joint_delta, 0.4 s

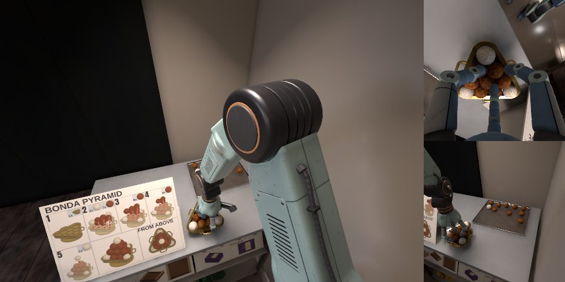R joints -2 22 127 -1 25 -102, 369 14 78, -1 0 -100, -25 97 0, 38, tips 0 -26 146, 24 14 146, -23 13 147. Torso joints 291. Base. Camera 50 170 739, 72 -37 -59, -46 -89 0

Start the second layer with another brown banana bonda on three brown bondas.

R556494444515562462510t500494500i503502500m495503500 B500500500
